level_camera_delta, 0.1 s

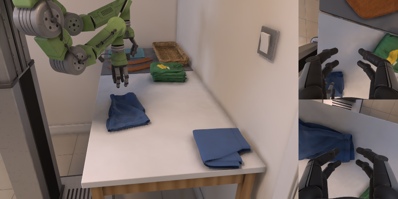R -143 463 1099, 0 100 0, -35 0 94, 40, tips 18 -28 147, 18 28 147, -18 28 147, -18 -28 147. L -131 401 1346, 0 100 0, 94 0 34, 50, tips 19 33 147, 18 -33 147, -18 -33 147, -18 33 147. Base. Camera 1336, -1 45 89, 100 1 0

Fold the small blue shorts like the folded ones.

R500505500500500500505t500497500i500503500m500503500r500497500 L500500500500500500500t500500500i500500500m500500500r500500500
